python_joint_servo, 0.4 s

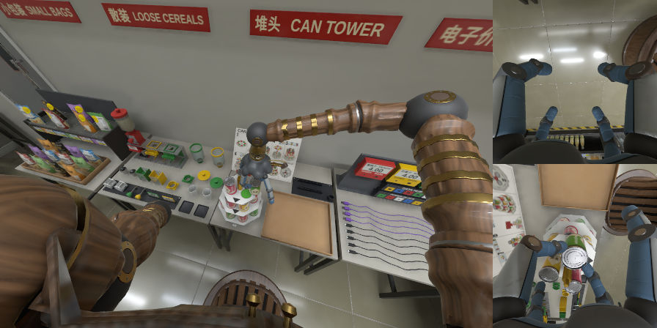R joints 15 98 -108 110 91 -71 -43, 537 78 293, 0 -1 -100, -74 67 0, 45, tips 0 -33 177, 116 0 177, 0 32 177, -116 0 176. L joints 33 37 88 94 -37 -95 6, 79 782 26, 0 0 -100, 64 -77 0, 120, tips 0 70 179, 69 0 179, 0 -69 179, -69 0 179. Torso joints 448. Base. Camera 111 21 929, 63 15 -76, 23 -97 0
right.servo_j([0.256, 1.705, -1.882, 1.925, 1.592, -1.236, -0.758])
right.gripper.move(0.045)
right.move_thumb(0.000, -0.033, 0.177)
right.move_index(0.116, 0.000, 0.177)
right.move_middle(0.000, 0.032, 0.177)
right.move_ring(-0.116, 0.000, 0.176)
left.servo_j([0.572, 0.649, 1.537, 1.645, -0.651, -1.652, 0.108])
left.gripper.move(0.120)
left.move_thumb(0.000, 0.070, 0.179)
left.move_index(0.069, 0.000, 0.179)
left.move_middle(0.000, -0.069, 0.179)
left.move_ring(-0.069, 0.000, 0.179)
torso.move(0.448)
base.move(0.000, 0.000, 0.000)

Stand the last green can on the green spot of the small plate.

right.servo_j([0.159, 1.650, -1.908, 1.843, 1.558, -1.229, -0.756])
right.gripper.move(0.030)
right.move_thumb(0.000, -0.016, 0.169)
right.move_middle(0.000, 0.006, 0.164)
left.servo_j([0.570, 0.647, 1.540, 1.644, -0.649, -1.649, 0.109])
left.gripper.move(0.121)
left.move_index(0.070, 0.000, 0.179)
left.move_middle(0.000, -0.070, 0.179)
left.move_ring(-0.070, 0.000, 0.179)
torso.move(0.451)
